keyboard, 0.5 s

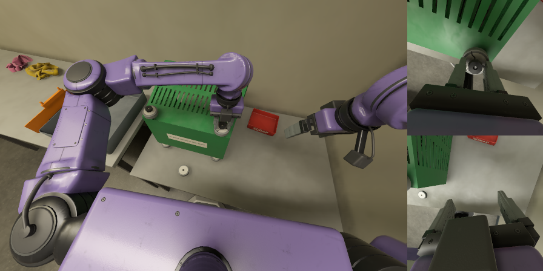R 302 342 210, -1 95 30, 100 0 2, 91. L 69 409 285, 0 100 0, 100 0 -10, 37. Base. Head 9 60. Camera 741, 0 86 51, 100 0 0

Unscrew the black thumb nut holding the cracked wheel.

L> e57
